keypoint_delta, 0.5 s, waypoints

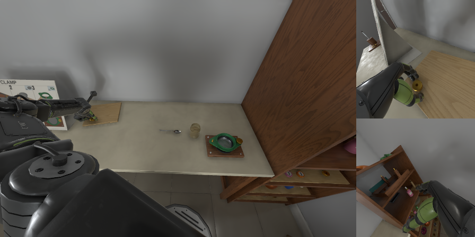R 488 189 -137, -2 37 93, 100 -6 5, 96, tips 15 -12 123, 21 106 124, 4 106 125, -13 107 122, -28 104 102. L -566 587 548, 6 97 23, 96 1 -29, 42, tips 15 -18 124, 23 -75 125, 6 -75 125, -10 -40 66, -21 -39 60. Base. Head 29 47. Camera 620, 0 73 68, 100 0 0

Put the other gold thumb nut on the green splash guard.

R500500500t500500500 L502499501477501506522501493t500487500i500511500m500512500r500500499l501500500 B500500500
